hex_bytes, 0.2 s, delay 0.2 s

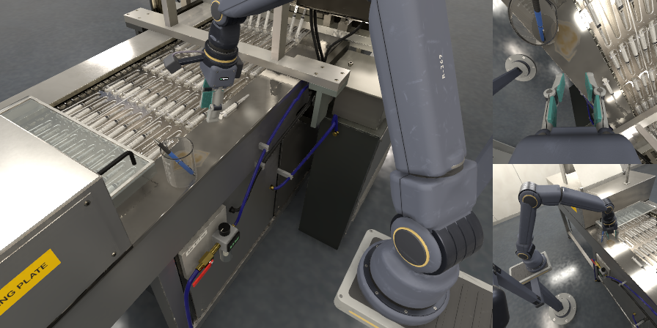R -79 444 614, -23 97 8, -38 -16 91, 36. Camera 1503, 0 71 71, 100 -1 0

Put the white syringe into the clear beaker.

73F8CC88282267E6D89EE
